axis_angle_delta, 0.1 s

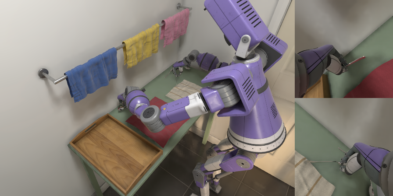R 556 -290 32, 0 0 -100, 99 16 0, 4, tips 15 36 123, 23 51 126, 6 59 124, -10 43 56. L 610 221 47, 0 0 -100, -99 14 0, 0, tips 15 -40 124, 23 -52 126, 6 -53 125, -10 -43 56. Base. Camera -116 832 972, 49 -55 -68, -76 -65 -2

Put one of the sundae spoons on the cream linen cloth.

right position: 0.0 0.0 1.1; gripper: 0.0; thumb: 0.1 0.6 -0.2; index: -0.1 -0.4 -0.1; middle: 0.0 0.0 0.0; ring: 0.0 -0.1 0.0
left position: 0.0 0.0 0.0; thumb: 0.1 -0.7 -0.2; index: -0.1 0.4 -0.2; middle: 0.0 0.3 -0.1; ring: 0.0 0.0 0.0
